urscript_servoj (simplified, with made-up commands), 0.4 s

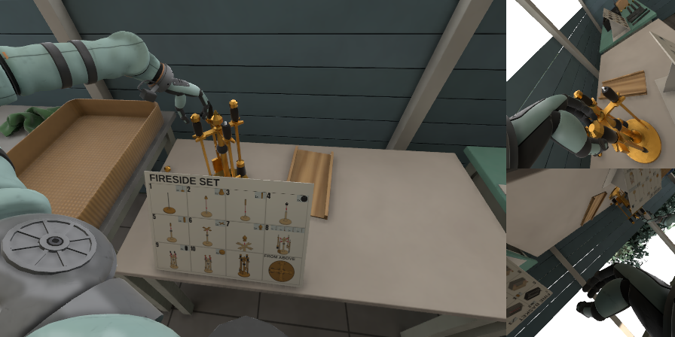R joints -19 65 9 113 -20 13 -14, 460 -437 318, 97 -26 -2, 26 96 -5, 16, tips 13 25 105, 20 54 105, 6 53 105. L joints 50 103 -56 95 134 -52 -15, 462 469 334, -1 0 -100, -89 46 1, 32, tips 13 -16 105, 20 -61 106, 5 -61 105. Torso joints 290. Base. Head 32 44. Camera 101 44 702, 56 38 -73, 53 -85 -4
right: servoj([-0.3238, 1.1311, 0.1624, 1.9643, -0.3570, 0.2217, -0.2502])
right: rq_move(205)
right: set_thumb([0.013, 0.025, 0.105])
right: set_index([0.020, 0.054, 0.105])
right: set_middle([0.006, 0.053, 0.105])
left: servoj([0.8782, 1.7975, -0.9756, 1.6590, 2.3458, -0.9115, -0.2676])
left: rq_move(153)
left: set_thumb([0.013, -0.016, 0.105])
left: set_index([0.020, -0.061, 0.106])
left: set_middle([0.005, -0.061, 0.105])
set_torso([0.290])
set_base([0.000, 0.000, 0.0000])
set_head([0.5590, 0.7600])

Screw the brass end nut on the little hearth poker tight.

right: set_middle([0.006, 0.054, 0.105])
left: servoj([0.9407, 1.8203, -0.9995, 1.9348, 1.5421, -1.0587, 1.2390])
left: rq_move(146)
left: set_index([0.020, -0.062, 0.106])
left: set_middle([0.006, -0.063, 0.105])
set_base([0.000, 0.000, 0.0005])
set_head([0.5572, 0.7600])
